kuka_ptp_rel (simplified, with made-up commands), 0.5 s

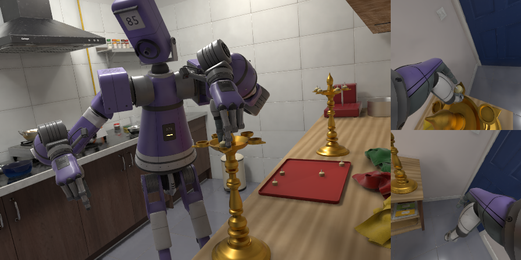R joints 5 46 25 126 61 -82 18, 381 -331 193, 0 26 -97, 100 0 0, 52, tips 15 1 125, 15 93 126, 6 43 74, -10 40 66. L joints 91 11 -49 78 39 -92 41, 613 3 342, 1 -7 -100, -99 11 -2, 18, tips 16 -24 124, 15 -70 126, 7 -43 71, -10 -40 64. Torso joints 502. Base. Camera 1231 -257 505, -94 29 -19, 32 94 -12

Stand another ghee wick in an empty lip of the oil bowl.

R: GRIP(52.1)
L: PTP_REL {A1 1.47, A2 -0.42, A3 0.60, A4 -0.76, A5 0.57, A6 -1.04, A7 -0.47}
L: GRIP(17.1)
L: SET_index({index_x 0.1, index_y -0.1, index_z -0.9})
L: SET_middle({middle_x -0.3, middle_y 0.2, middle_z 1.2})
L: SET_ring({ring_x 0.0, ring_y 0.0, ring_z 0.9})
